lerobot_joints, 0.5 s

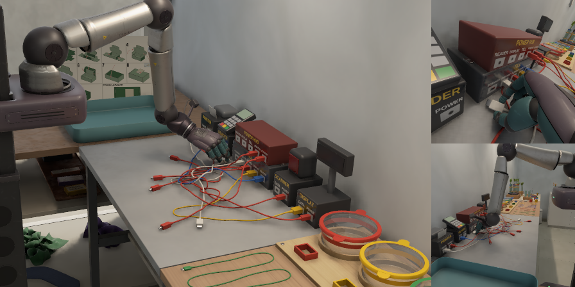R joints -12 78 9 90 64 -61 10, 615 41 21, 50 -7 -87, 40 -87 30, 7, tips 15 31 124, 15 62 125, 6 44 74, -10 40 66, -22 39 60. Torso joints 811. Base. Camera -230 -1652 799, 41 84 -36, 91 -42 4
{"j1.pos": -12.4, "j2.pos": 78.0, "j3.pos": 9.3, "j4.pos": 89.7, "j5.pos": 64.3, "j6.pos": -61.0, "j7.pos": 10.5, "grip.pos": 7, "thumb_x.pos": 15.0, "thumb_y.pos": 31.0, "thumb_z.pos": 124.4, "index_x.pos": 15.3, "index_y.pos": 62.1, "index_z.pos": 125.0, "middle_x.pos": 6.4, "middle_y.pos": 43.8, "middle_z.pos": 74.2, "ring_x.pos": -10.1, "ring_y.pos": 40.2, "ring_z.pos": 66.0, "little_x.pos": -21.7, "little_y.pos": 39.3, "little_z.pos": 59.7, "t1.pos": 810.9, "forward.pos": 0.0, "left.pos": 0.0, "turn_left.pos": 0.0}

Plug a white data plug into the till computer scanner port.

{"j1.pos": -3.7, "j2.pos": 73.4, "j3.pos": 11.9, "j4.pos": 92.3, "j5.pos": 60.7, "j6.pos": -45.8, "j7.pos": 10.1, "grip.pos": 7, "thumb_x.pos": 15.0, "thumb_y.pos": 30.9, "thumb_z.pos": 124.4, "index_x.pos": 15.1, "index_y.pos": 61.3, "index_z.pos": 124.8, "middle_x.pos": 6.4, "middle_y.pos": 43.7, "middle_z.pos": 74.1, "ring_x.pos": -10.1, "ring_y.pos": 40.3, "ring_z.pos": 65.8, "little_x.pos": -21.5, "little_y.pos": 39.3, "little_z.pos": 59.7, "t1.pos": 810.9, "forward.pos": 0.0, "left.pos": 0.0, "turn_left.pos": 0.0}
